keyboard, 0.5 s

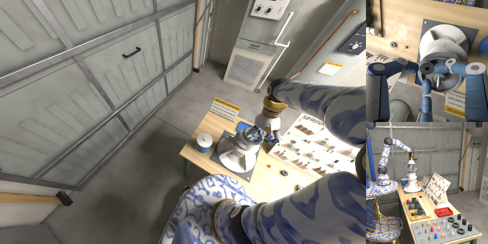R 355 508 260, 15 97 -20, -59 25 77, 31, tips 0 -24 132, 20 11 132, -20 11 132. Base. Camera 1483, 0 82 57, 100 0 0

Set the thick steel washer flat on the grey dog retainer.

> d1 f4 s1 z3
